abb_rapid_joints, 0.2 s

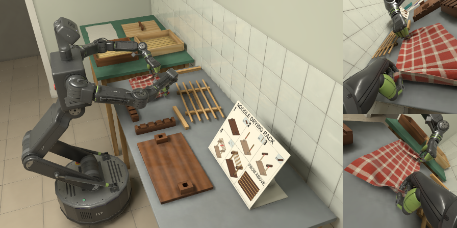R joints 74 15 -72 57 102 -74 -63, 553 -11 11, 0 -1 -100, -14 99 -1, 0, tips 18 37 107, 19 52 108, 7 44 68, -10 40 60, -21 39 55. L joints 70 50 -75 68 122 -59 -60, 565 243 14, 0 -21 -98, -42 89 -19, 0, tips 18 -39 106, 19 -54 108, 7 -45 63, -10 -43 56, -22 -42 51. Torso joints 329. Base. Camera 61 -1750 1166, 24 77 -59, 95 -32 -3
T_ROB_R: MoveAbsJ [73.6,15.0,-72.4,56.9,101.7,-73.9,-63.2], vmax, fine, tool0;
T_ROB_R: g_MoveTo 0.0;
T_ROB_R: Set_thumb [17.8,37.5,107.0];
T_ROB_R: Set_index [19.0,51.9,108.5];
T_ROB_R: Set_middle [6.6,43.9,68.2];
T_ROB_R: Set_ring [-9.7,39.8,60.5];
T_ROB_R: Set_little [-21.0,39.4,54.6];
T_ROB_L: MoveAbsJ [69.8,49.8,-74.7,68.4,121.6,-59.3,-60.4], vmax, fine, tool0;
T_ROB_L: g_MoveTo 0.0;
T_ROB_L: Set_thumb [17.8,-39.1,106.0];
T_ROB_L: Set_index [18.8,-54.3,107.5];
T_ROB_L: Set_middle [6.5,-44.8,62.9];
T_ROB_L: Set_ring [-10.1,-43.5,55.7];
T_ROB_L: Set_little [-21.9,-42.0,50.6];
Set_torso [328.9];
Set_base [0.0,0.0,0.0];

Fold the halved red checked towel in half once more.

T_ROB_R: MoveAbsJ [74.3,18.4,-73.4,61.7,102.0,-71.9,-58.3], vmax, fine, tool0;
T_ROB_R: Set_thumb [18.8,47.2,102.2];
T_ROB_R: Set_index [21.1,43.3,102.7];
T_ROB_R: Set_middle [6.6,43.9,65.2];
T_ROB_R: Set_ring [-9.7,40.8,57.5];
T_ROB_R: Set_little [-21.0,40.4,52.6];
T_ROB_L: MoveAbsJ [69.9,49.8,-74.7,68.5,121.6,-59.4,-60.4], vmax, fine, tool0;
T_ROB_L: Set_thumb [18.8,-47.0,102.0];
T_ROB_L: Set_index [19.9,-47.4,104.0];
T_ROB_L: Set_middle [6.5,-44.6,62.7];
T_ROB_L: Set_ring [-10.2,-43.7,55.6];
T_ROB_L: Set_little [-21.6,-41.9,50.6];
